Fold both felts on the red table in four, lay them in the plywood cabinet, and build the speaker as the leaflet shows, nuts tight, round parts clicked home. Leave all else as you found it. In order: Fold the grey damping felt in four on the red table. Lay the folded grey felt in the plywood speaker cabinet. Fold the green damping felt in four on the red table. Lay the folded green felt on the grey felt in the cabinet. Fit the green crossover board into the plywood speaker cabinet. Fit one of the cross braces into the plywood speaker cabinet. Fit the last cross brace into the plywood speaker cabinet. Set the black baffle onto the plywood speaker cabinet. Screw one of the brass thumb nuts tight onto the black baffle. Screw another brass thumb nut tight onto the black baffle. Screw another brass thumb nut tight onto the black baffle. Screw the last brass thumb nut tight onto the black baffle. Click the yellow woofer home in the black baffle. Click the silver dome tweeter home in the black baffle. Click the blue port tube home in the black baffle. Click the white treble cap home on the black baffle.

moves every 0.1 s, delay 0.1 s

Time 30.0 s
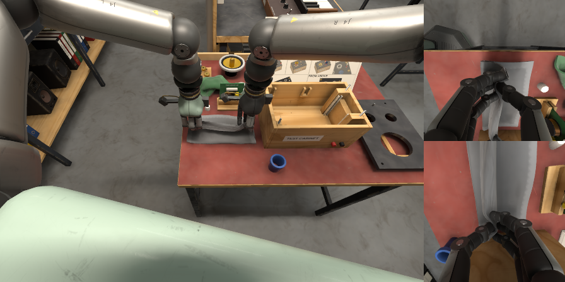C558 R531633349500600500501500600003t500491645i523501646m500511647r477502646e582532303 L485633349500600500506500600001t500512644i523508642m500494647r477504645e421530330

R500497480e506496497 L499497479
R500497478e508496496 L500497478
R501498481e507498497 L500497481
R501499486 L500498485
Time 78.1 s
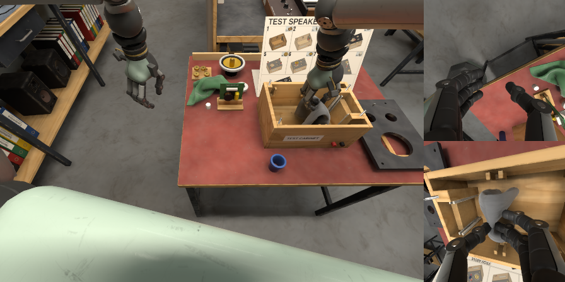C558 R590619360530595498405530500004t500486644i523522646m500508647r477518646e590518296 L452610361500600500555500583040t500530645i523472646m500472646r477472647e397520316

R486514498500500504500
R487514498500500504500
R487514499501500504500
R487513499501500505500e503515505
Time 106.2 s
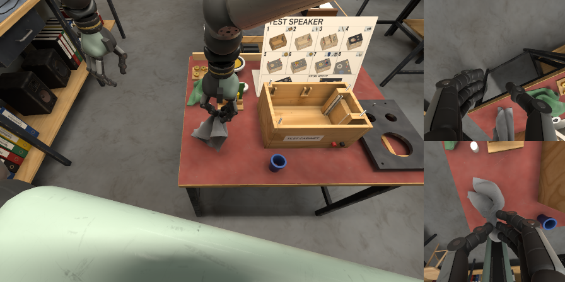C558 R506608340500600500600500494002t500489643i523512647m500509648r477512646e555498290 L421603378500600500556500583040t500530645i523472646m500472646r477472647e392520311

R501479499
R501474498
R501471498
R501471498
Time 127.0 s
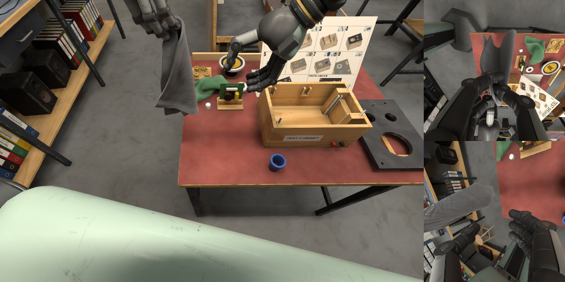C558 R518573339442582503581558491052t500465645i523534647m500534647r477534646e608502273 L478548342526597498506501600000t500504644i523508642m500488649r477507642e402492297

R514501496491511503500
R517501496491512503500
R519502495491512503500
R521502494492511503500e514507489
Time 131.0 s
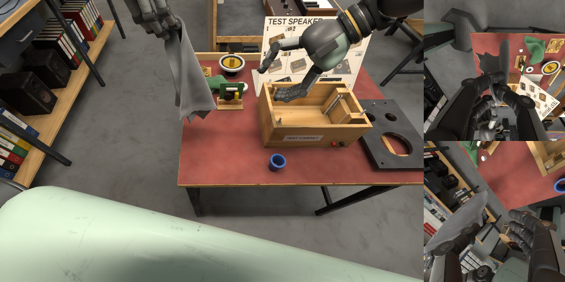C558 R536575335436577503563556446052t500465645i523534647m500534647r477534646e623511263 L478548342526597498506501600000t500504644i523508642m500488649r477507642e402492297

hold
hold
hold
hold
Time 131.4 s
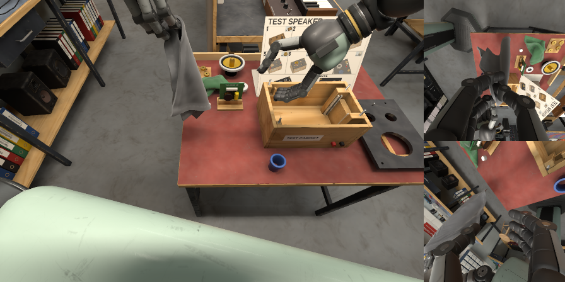C558 R536575335436577503563556446052t500465645i523534647m500534647r477534646e623511263 L478548342526597498506501600000t500504644i523508642m500488649r477507642e402492297

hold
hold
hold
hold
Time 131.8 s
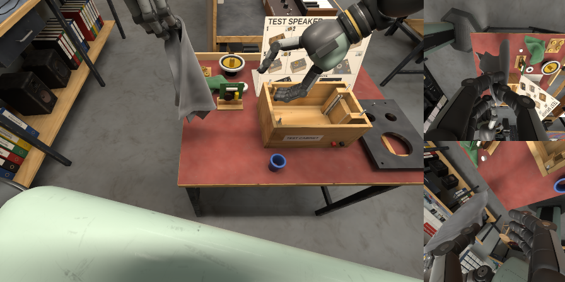C558 R536575335436577503563556446052t500465645i523534647m500534647r477534646e623511263 L478548342526597498506501600000t500504644i523508642m500488649r477507642e402492297

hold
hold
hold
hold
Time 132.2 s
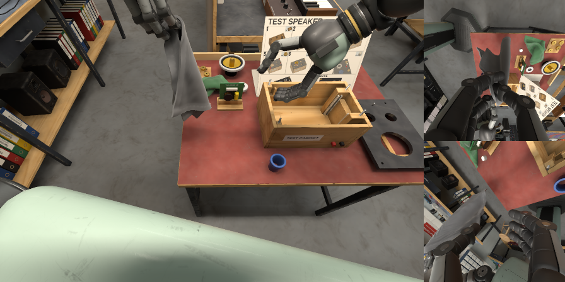C558 R536575335436577503563556446052t500465645i523534647m500534647r477534646e623511263 L478548342526597498506501600000t500504644i523508642m500488649r477507642e402492297

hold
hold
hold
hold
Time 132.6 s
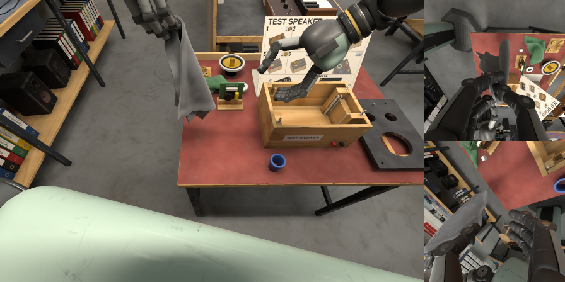C558 R536575335436577503563556446052t500465645i523534647m500534647r477534646e623511263 L478548342526597498506501600000t500504644i523508642m500488649r477507642e402492297

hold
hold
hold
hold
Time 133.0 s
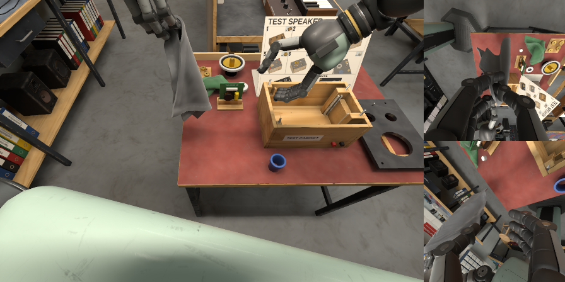C558 R536575335436577503563556446052t500465645i523534647m500534647r477534646e623511263 L478548342526597498506501600000t500504644i523508642m500488649r477507642e402492297

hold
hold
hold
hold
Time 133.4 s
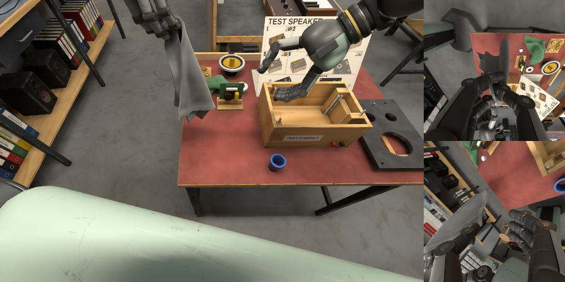C558 R536575335436577503563556446052t500465645i523534647m500534647r477534646e623511263 L478548342526597498506501600000t500504644i523508642m500488649r477507642e402492297

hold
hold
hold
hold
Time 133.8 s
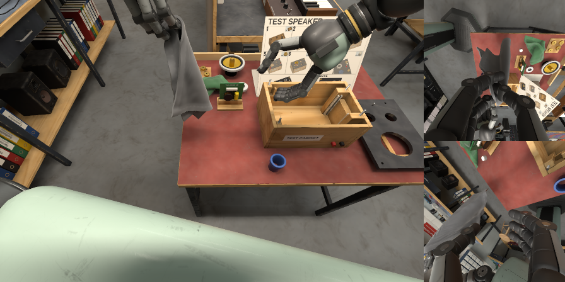C558 R536575335436577503563556446052t500465645i523534647m500534647r477534646e623511263 L478548342526597498506501600000t500504644i523508642m500488649r477507642e402492297

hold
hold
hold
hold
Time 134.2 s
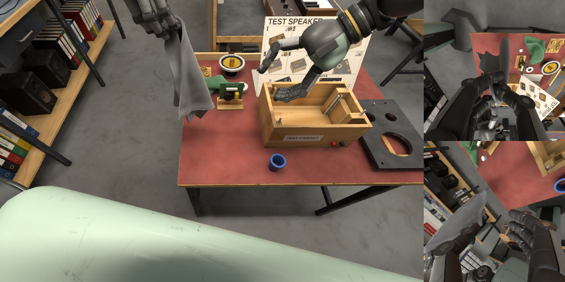C558 R536575335436577503563556446052t500465645i523534647m500534647r477534646e623511263 L478548342526597498506501600000t500504644i523508642m500488649r477507642e402492297

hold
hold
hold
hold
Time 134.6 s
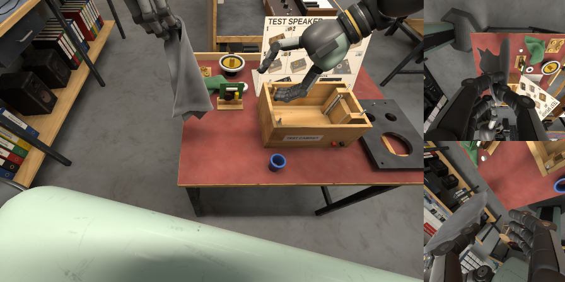C558 R536575335436577503563556446052t500465645i523534647m500534647r477534646e623511263 L478548342526597498506501600000t500504644i523508642m500488649r477507642e402492297

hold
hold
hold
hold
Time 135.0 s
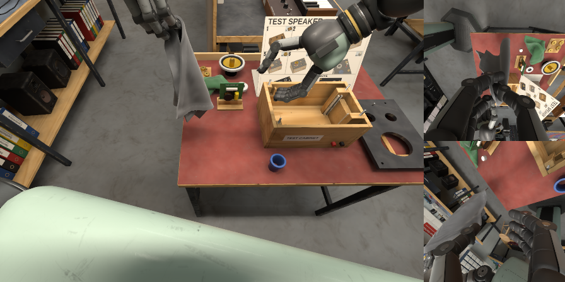C558 R536575335436577503563556446052t500465645i523534647m500534647r477534646e623511263 L478548342526597498506501600000t500504644i523508642m500488649r477507642e402492297

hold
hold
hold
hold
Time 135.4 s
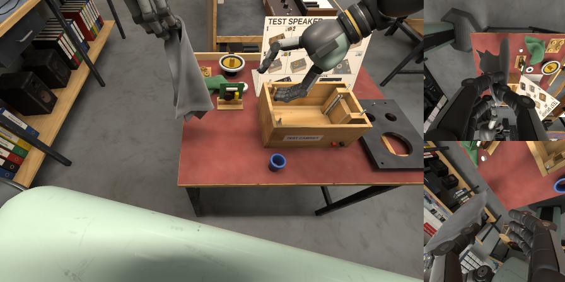C558 R536575335436577503563556446052t500465645i523534647m500534647r477534646e623511263 L478548342526597498506501600000t500504644i523508642m500488649r477507642e402492297

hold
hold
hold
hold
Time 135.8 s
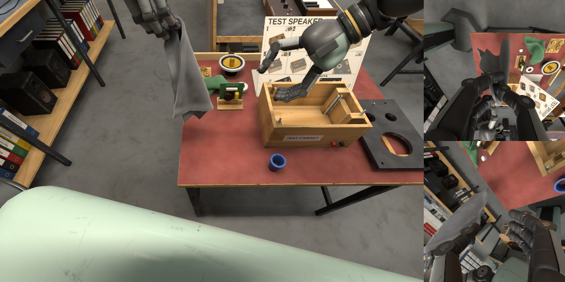C558 R536575335436577503563556446052t500465645i523534647m500534647r477534646e623511263 L478548342526597498506501600000t500504644i523508642m500488649r477507642e402492297

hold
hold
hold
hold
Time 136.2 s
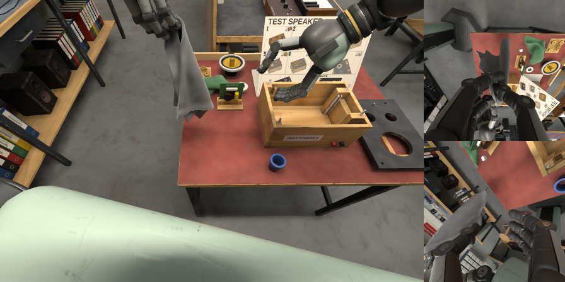C558 R536575335436577503563556446052t500465645i523534647m500534647r477534646e623511263 L478548342526597498506501600000t500504644i523508642m500488649r477507642e402492297

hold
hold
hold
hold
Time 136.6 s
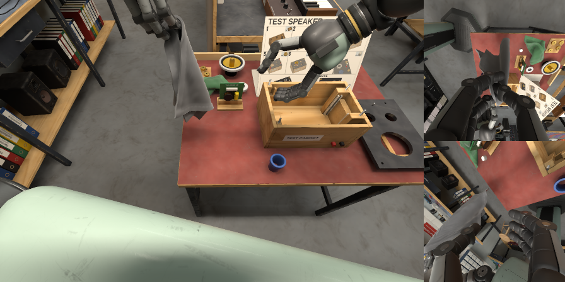C558 R536575335436577503563556446052t500465645i523534647m500534647r477534646e623511263 L478548342526597498506501600000t500504644i523508642m500488649r477507642e402492297

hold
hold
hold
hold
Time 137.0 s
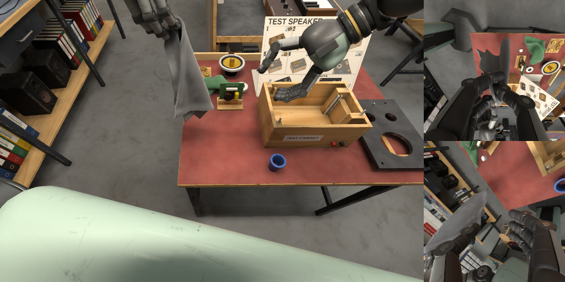C558 R536575335436577503563556446052t500465645i523534647m500534647r477534646e623511263 L478548342526597498506501600000t500504644i523508642m500488649r477507642e402492297

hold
R500500498499502501500 L500499499501498500500
R500500497498504503500 L500499500501496500500e502496497
R500501495498507505500 L501499501500493500500e503494495
R501501494497509507500 L502499501500491500500
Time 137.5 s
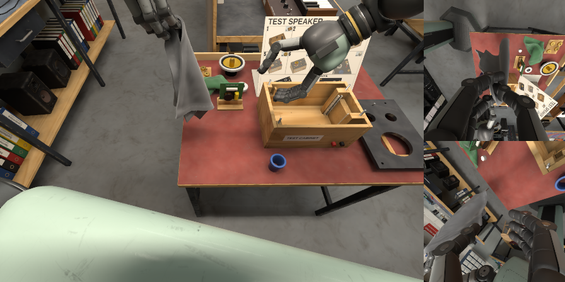C558 R536575335434575504561556443052t500465645i523534647m500534647r477534646e624512263 L478548342526597499503500600000t500504644i523508642m500488649r477507642e402491296

R501502494496509507500 L502499501500491500500
R500502495496509507500 L502499502500490500500
R499502496496509507500 L501500502500490500500
R499502495496508507500 L500500501501491500500
